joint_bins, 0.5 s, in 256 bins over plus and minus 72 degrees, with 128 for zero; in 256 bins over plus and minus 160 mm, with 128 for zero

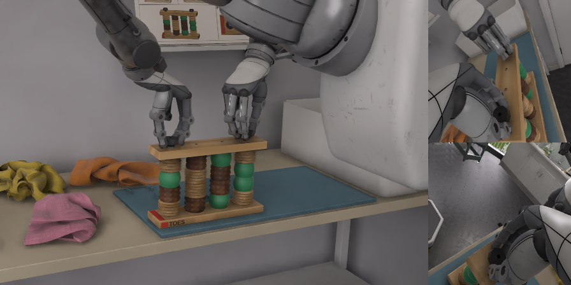R joints 102 40 -126 86 -10 45 74, 577 -27 981, 0 0 -100, -44 90 0, 22, tips 15 31 134, 26 69 136, 7 69 135, -11 45 61. L joints 105 61 -128 122 71 -8 23, 576 141 980, 0 0 -100, -38 92 0, 22, tips 15 -31 134, 25 -69 135, 7 -69 134, -11 -45 61. Torso joints 763. Base. Camera -527 632 1288, 86 -45 -25, -46 -89 3

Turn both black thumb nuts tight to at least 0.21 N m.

129 132 127 136 130 114 138 19 128 128 128 128 128 128 128 128 128 128 129 128 137 119 103 116 68 159 175 17 128 128 129 128 127 128 128 128 128 128 128 128 128 128 128 128
